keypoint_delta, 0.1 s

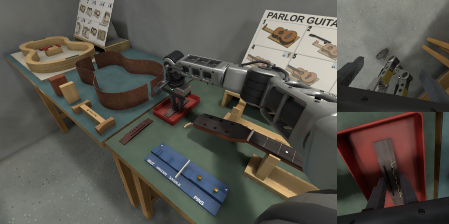R 38 442 552, 8 99 11, -77 0 64, 27. L -399 248 -50, 1 100 0, 34 -1 94, 110. Base. Head -30 41. Camera 1281, 0 66 75, 100 0 0

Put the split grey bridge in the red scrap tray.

R500501500513500489487500511 L500500500 B500500500
